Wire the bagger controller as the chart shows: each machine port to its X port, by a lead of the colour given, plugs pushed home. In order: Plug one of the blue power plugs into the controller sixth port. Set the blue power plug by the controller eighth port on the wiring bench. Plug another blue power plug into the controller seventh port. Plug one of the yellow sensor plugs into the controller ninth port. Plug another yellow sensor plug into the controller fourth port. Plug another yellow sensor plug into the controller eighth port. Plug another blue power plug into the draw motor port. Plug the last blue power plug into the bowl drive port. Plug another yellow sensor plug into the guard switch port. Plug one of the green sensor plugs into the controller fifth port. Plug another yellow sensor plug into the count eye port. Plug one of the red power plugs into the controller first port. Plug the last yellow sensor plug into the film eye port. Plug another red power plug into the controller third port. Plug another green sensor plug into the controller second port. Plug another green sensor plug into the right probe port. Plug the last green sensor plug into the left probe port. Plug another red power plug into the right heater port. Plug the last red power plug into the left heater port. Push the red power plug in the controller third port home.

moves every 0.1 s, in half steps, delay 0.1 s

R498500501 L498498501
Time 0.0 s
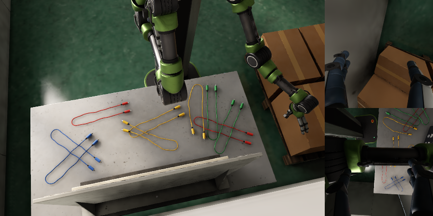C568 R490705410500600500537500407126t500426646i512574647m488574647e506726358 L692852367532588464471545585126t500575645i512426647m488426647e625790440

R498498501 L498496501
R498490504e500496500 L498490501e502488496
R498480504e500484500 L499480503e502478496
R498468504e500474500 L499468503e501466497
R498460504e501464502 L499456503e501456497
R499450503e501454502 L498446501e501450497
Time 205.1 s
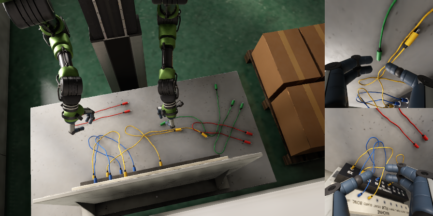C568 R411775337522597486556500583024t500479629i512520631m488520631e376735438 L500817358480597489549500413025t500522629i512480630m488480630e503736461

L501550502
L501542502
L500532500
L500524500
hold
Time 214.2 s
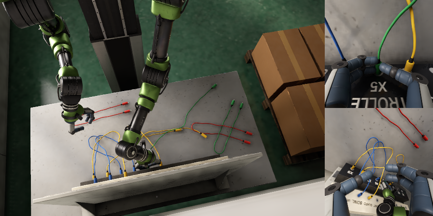C568 R411775337522596486556500583024t500479629i512520631m488520631e376735438 L479819299504599483599498510003t500510626i512490630m488488632e490741383

L499494506t500507502i500494500m500495498
Lt500511503i500490501m500492499
Lt500513504i500490502m500490500
L500496507t500507502i500494501m500494501
L499480513i500498500m500498500
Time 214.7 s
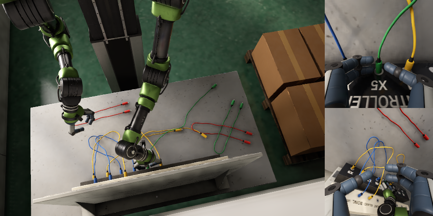C568 R411775336522597486556500583024t500479629i512520631m488520631e376735437 L479818299504598483599498510023t500521629i512481631m488481630e490741385

R503498505 L496460519
R521504505 L498436528t500499500
R543512507498496501500 L500416539500504500500
R572522509500490500500 L504400548497512499500
R593528512501484502500 L512390557497518499500
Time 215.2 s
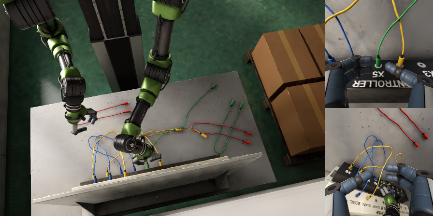C568 R415777337522597486555500584024t500479629i512520631m488520631e374735436 L479807304503598482600498509024t500521630i512480630m488480631e492743390

R611536514501478502500 L532392565497524499500
R627540515501472502500 L557402570498526501500
R635542517501468502500 L583422572498526501500
R638542517500466500500 L602442571496528501500
R638542517500464500500 L615454569496528501500
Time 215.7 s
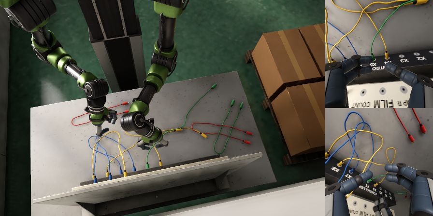C568 R439785339522597490539500592024t500479629i512520631m488520631e368741418 L488788317499598480600499492024t500521630i512480630m488480631e499747407

R637542515500464500500 L619458571496528501500
R637542515501466502500 L619458571496528501500
R635542517501466502500 L616460571496528501500
R635542517500466500500 L615460569497528499500
R635542517502464499500 L613462566497526499500
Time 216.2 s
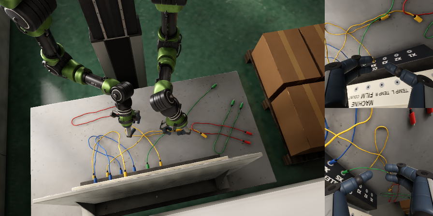C568 R468794342523597496515500599024t500479629i512520631m488520631e380746402 L513779331493597478596500472024t500521630i512480630m488480631e503746430

R634542515502466499500 L608462562496524498500
R636542514500466500500 L601464559494524499500
R636542514500466500500 L596466555496522501500
R633542513500466500500 L593468555497522499500
R621540514500470500500 L592468553497520499500
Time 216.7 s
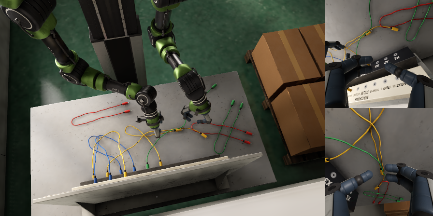C568 R496803345522598502491500600024t500479629i512520631m488520631e399747393 L534772343488597477589500455024t500521630i512480630m488480631e494744439

R606542512500478500500 L591468554497520499500
R579544509500486500500 L588470554497516499500
R552544505 L580472549
R525532505501496497500 L555480535
R509516503 L528486520502502499500
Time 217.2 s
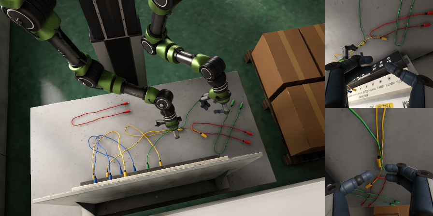C568 R515812347521598505478500598024t500479629i512520631m488520631e417744387 L553766353485596477584500445024t500521630i512480630m488480631e487745431

L507494510502502499500
L498496504
hold
hold
hold
hold
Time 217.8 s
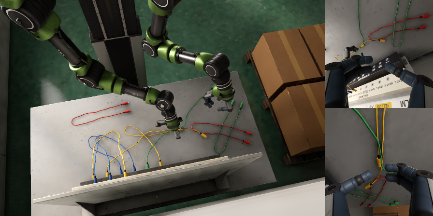C568 R515814347522597505477500597024t500479629i512520631m488520631e418744387 L555765355485596478583500444024t500521630i512480630m488480631e488746428

L496498501
R497496502
hold
L496498501
hold
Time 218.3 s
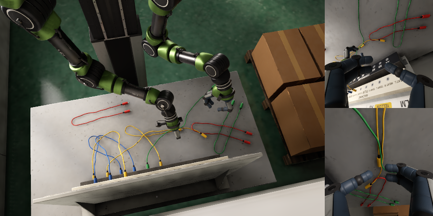C568 R516813347522597505477500597024t500479629i512520631m488520631e418744387 L555765354485596478583500444024t500521630i512480630m488480631e488746428

hold
hold
R506504513499492503500
R515510521497484507500
R522514529498472511500
R524516532497466514500
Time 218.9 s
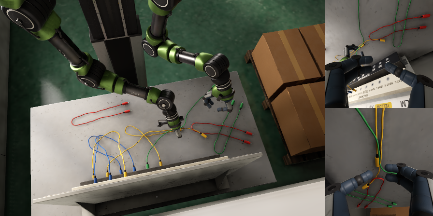C568 R517814349519598506472500596024t500479629i512520631m488520631e419744387 L555765354485596478583500444024t500521630i512480630m488480631e488746428

R525520534499460516500
R524522532497460517500
R525526529497458514500
R523528526497460514500
R519532524498468511500
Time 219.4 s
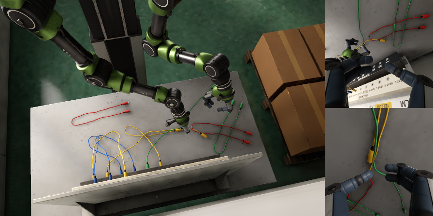C568 R522819355506600508446497584024t500479629i512520631m488520631e428741386 L555765354485596478583500444024t500521630i512480630m488480631e488746428

R515534521498480508500
R510534515499490503500
R507528510
R502524506
R502518506
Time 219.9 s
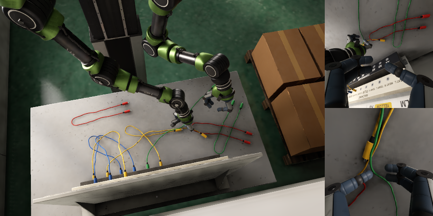C568 R525826358500600507437495577024t500479629i512520631m488520631e435737385 L555765354485596478583500444024t500521630i512480630m488480631e488746428

R493512512
R485506520
R470504530
R456504535
R445504533t500499501
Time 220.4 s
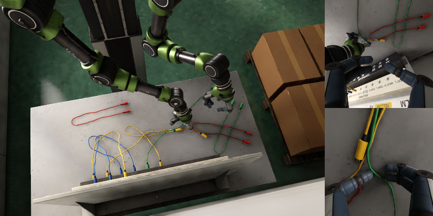C568 R523828361501600507437495577024t500479629i512520631m488520631e434738386 L555765354485596478583500444024t500521630i512480630m488480631e488746428

R435502530
R432502525t500499502
R433502519
R447500512
R463498503
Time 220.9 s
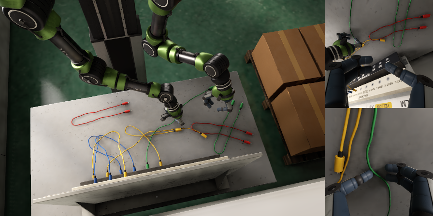C568 R512828366501600507437496577024t500479630i512520631m488520631e420744390 L555765354485596478583500444024t500521630i512480630m488480631e488746428

R483488492501502502500
R495478479500506500500
R508470466501518494500
R512472458502530489500t500501499
R514476454501540484500
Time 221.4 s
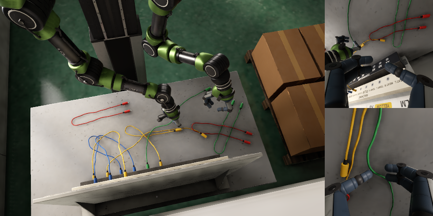C568 R510824363503600507441496581025t500478630i512520631m488520631e416745390 L555765354485596478583500444024t500521630i512480630m488480631e488746428

R516480453503544483500
R516484453503546483500
R517488450503546483500
R516490453501542484500
R514492457501534487500
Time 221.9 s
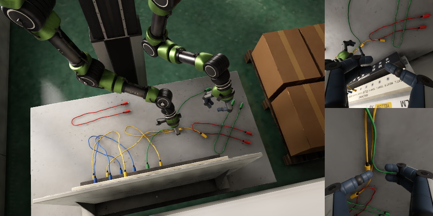C568 R514821353517598507469499595024t500479630i512520631m488520631e418744388 L555765354485596478583500444024t500521630i512480630m488480631e488746428

R510494472
R503496486498510497500
hold
R498498501
hold
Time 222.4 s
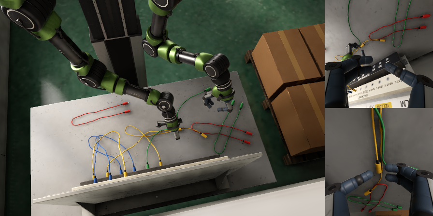C568 R516820348522598504481500598024t500479630i512520631m488520631e420743387 L555765354485596478583500444024t500521630i512480630m488480631e488746428

hold
R498510501502500499500
R497520502
R497526502
R497524502
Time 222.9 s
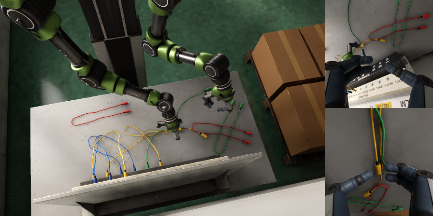C568 R516822348522597505481500598024t500479630i512520631m488520631e421743387 L555765354485596478583500444024t500521630i512480630m488480631e488746428

R498520501
R500516500
R499510496
R500504490
R501500484
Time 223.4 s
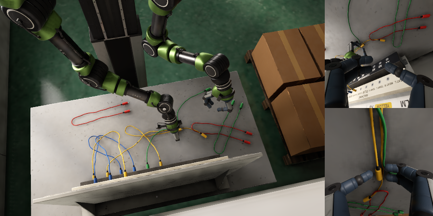C568 R516826347522597505481500598024t500479630i512520631m488520631e422743386 L555765354485596478583500444024t500521630i512480630m488480631e488746428

R500500483
R502498482
R502498482
R501502487
R498506494
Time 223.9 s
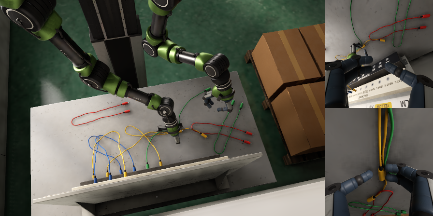C568 R517826343522597505481500598024t500479630i512520630m488520631e424742384 L555765354485596478583500444024t500521630i512480630m488480631e488746428

R497510499
R498510501
hold
R496508501i500500502
Ri500500503
hold
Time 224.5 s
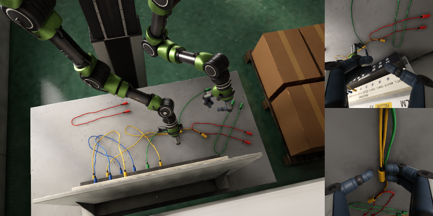C568 R517827343522597505481500598024t500479630i512520629m488520631e425741384 L555765354485596478583500444024t500521630i512480630m488480631e488746428

Ri500500504
hold
R496506501t500505500i500502502m500495500
R497504499
Rt500505500m500495500
Rt500505500m500495500
Rt500505500m500495500
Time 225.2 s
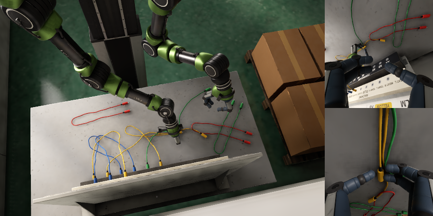C568 R517827343522597505481500598016t500484630i512521629m488515631e425742384 L555765354485596478583500444024t500521630i512480630m488480631e488746428

Rt500505500m500495500
Rt500505500i500502502m500495500
Rt500502498i500499501m500498498
Rt500506496i500496500m500494496 L498500501
Rt500509494i500492499m500491495
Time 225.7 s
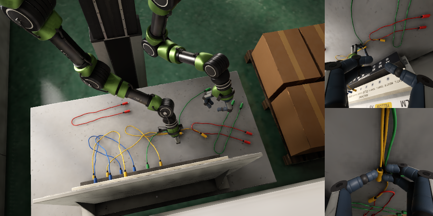C568 R517827343522597505481500598010t500490629i512521629m488512632e425742384 L555765354485596478583500444024t500521630i512480630m488480631e488746428

Rm500490495
Rt500508495
hold
R496498501
R496492501
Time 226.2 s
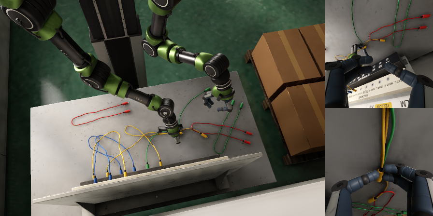C568 R517827343522597505481500598006t500492627i512517628m488513632e425742384 L555765354485596478583500444024t500521630i512480630m488480631e488746428

R496488498
R498484497
hold
hold
R498496501
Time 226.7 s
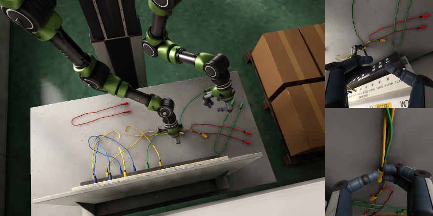C568 R517825342522597505481500598005t500492627i512515629m488513632e424742384 L555765354485596478583500444024t500521630i512480630m488480631e488746428

hold
hold
R498482501t500512492i500493497m500484491
R497466502t500516489i500490495m500481489
R496444501500502500500t500516488m500481488
R493430500500508500500i500490495m500480488
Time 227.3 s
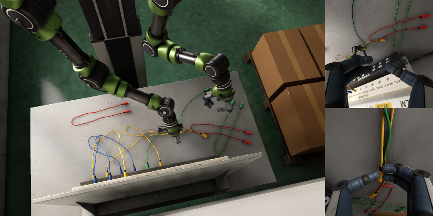C568 R517822342522597505481500598004t500493627i512514628m488514633e423742384 L555765354485596478583500444024t500521630i512480630m488480631e488746428

R488418496500520500500
R481412494501532502500
R472414488503542501500
R462422480503546501500
R447438473501548502500
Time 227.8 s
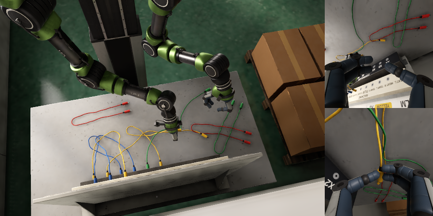C568 R514805340523597501499499600004t500493627i512514629m488514633e420743386 L555765354485596478583500444024t500521630i512480630m488480631e488746428

R437454468501548502500
R430464465501548502500
R425468464503548501500
R423470466503548501500
R423470466503548501500
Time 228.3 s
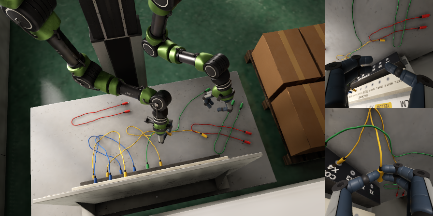C568 R500796333522597495533497594004t500493627i512514629m488514633e415745386 L555765354485596478583500444024t500521630i512480630m488480631e488746428

R423470466503548501500
R426472463501548502500
R430472458501548502500
R434472450503548501500
R440474441503548501500
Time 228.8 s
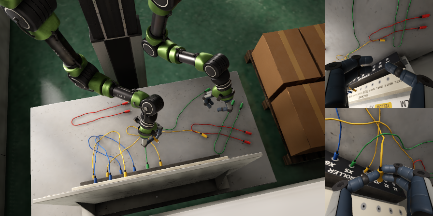C568 R485790325519598489563496577004t500493627i512514629m488514633e411746386 L555765354485596478583500444024t500521630i512480630m488480631e488746428

R447476437503548501500
R454478432503548501500
R459480429503548501500
R462486424500546500500
R468494422500544500500
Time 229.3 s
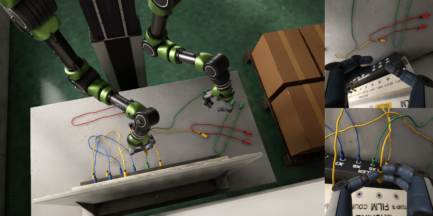C568 R475786311515598486586494551004t500493627i512514629m488514633e413744380 L555765354485596478583500444024t500521630i512480630m488480631e488746428

R476504427500534500500
R484512434500524500500
R491516448
R497516461500506500500
R500512478
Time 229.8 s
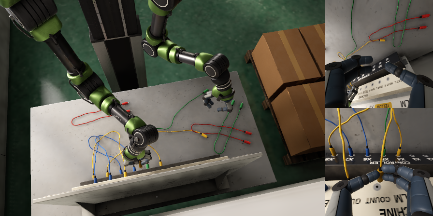C568 R471788297512598483594494533004t500493627i512514629m488514633e419741371 L555765354485596478583500444024t500521630i512480630m488480631e488746428

hold
hold
R497498499
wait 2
R497498499
R497498495499502498500
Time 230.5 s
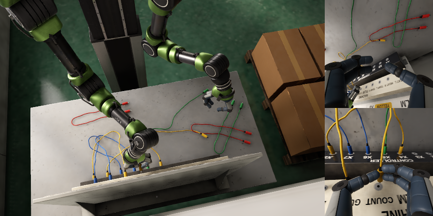C568 R472789294512598483594494532004t500493627i512514629m488514633e420740369 L555765354485596478583500444024t500521630i512480630m488480631e488746428

R496496491
R497496488
R497496488499502498500
R499498488
R499498488
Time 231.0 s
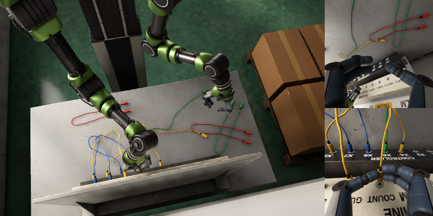C568 R471788292513598483595493531004t500493627i512514629m488514633e420740368 L555765354485596478583500444024t500521630i512480630m488480631e488746428

R500498490
R500498490
R499498488
R501498487
R501496484
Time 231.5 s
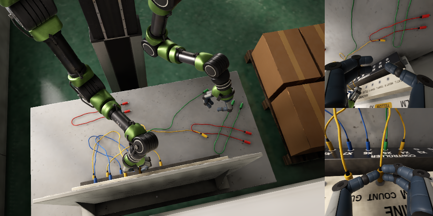C568 R472788290513598483595493531004t500493627i512514629m488514633e421739367 L555765354485596478583500444024t500521630i512480630m488480631e488746428

R501496484
R501496484
R499500498500500500500
R498500501
hold
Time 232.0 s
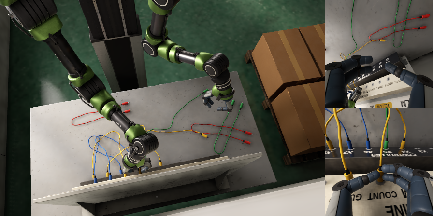C568 R471788290513598483595493531003t500493627i512514629m488514633e421739366 L555765355485596478583500444024t500521630i512480630m488480631e488746428

hold
hold
hold
R500498500
R501496497498500501500
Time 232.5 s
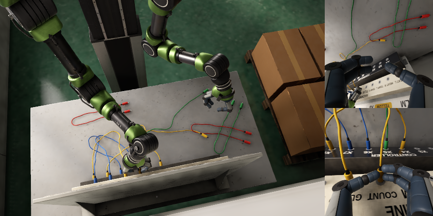C568 R471789290513598483595493531003t500493627i512514629m488514633e421739366 L555765354485596478583500444024t500521630i512480630m488480631e488746428

R501494494
R503492491
R503492486
R505492482
R505492479
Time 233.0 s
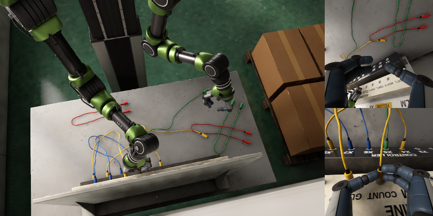C568 R471788289512598483595494531003t500493627i512514629m488514633e422739366 L555765355485596478583500444024t500521630i512480630m488480631e488746428

R504494478
R505496479t500515490m500479486
hold
hold
hold
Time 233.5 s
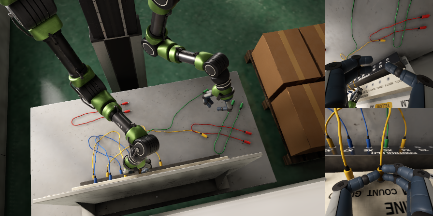C568 R472788288511598483595494531003t500494626i512514629m488514634e423738365 L555765355485596477583500444024t500521630i512480630m488480631e488746428

hold
R503496493t500509494i500494497m500487492 L517514493500494500500
R501496504t500502499i500499500m500497499 L532528490500488500500
R499498506t500499500i500501500m500501500 L545538488502474499500
Rt500497500i500503500m500503500 L549540490502464499500
Rt500496500i500504500m500505500 L549540493502454499500
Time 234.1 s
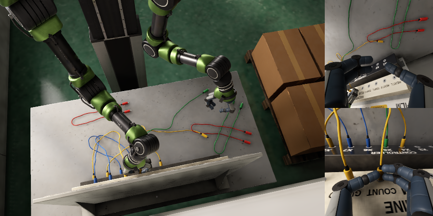C568 R472788288512598482595494531004t500493627i512514629m488514634e422738365 L559768353487596477586500450024t500521630i512480630m488480631e489746427

R497494507t500491501i500508501m500508499 L547538497502452499500
R494480516t500490502i500511502m500506498 L545536496502450499500
R486462526t500491502i500506501m500503497 L546536493501450497500
R472448544499496498500i500500501m500500498 L546536493501450497500
R453442559497488499500t500497501i500496501m500499499 L546536493502450499500
